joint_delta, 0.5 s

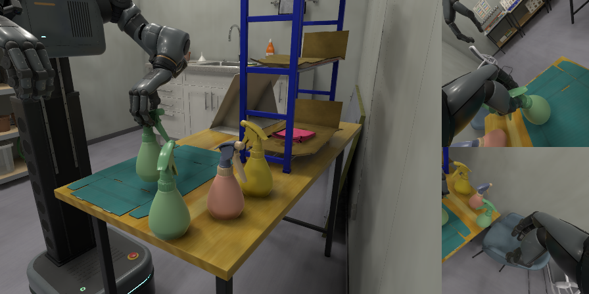R joints 8 66 -5 130 54 -74 29, 526 -296 323, 1 -2 -100, 98 22 1, 39, tips 17 19 123, 26 75 125, 6 75 125, -15 75 121. L joints 34 27 -39 107 65 -78 -33, 502 -18 205, 2 -1 -100, 0 100 -1, 10, tips 17 -34 123, 25 -61 125, 6 -60 124, -13 -56 120. Torso joints 730. Base. Camera 1148 -534 413, -58 74 -34, 79 61 -1

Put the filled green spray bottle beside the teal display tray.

R396493607494550559406501t500499501i500500500m500500500r500500500 L526460468417490525483490t504469486i498520492m500508497r500503499 B500500500
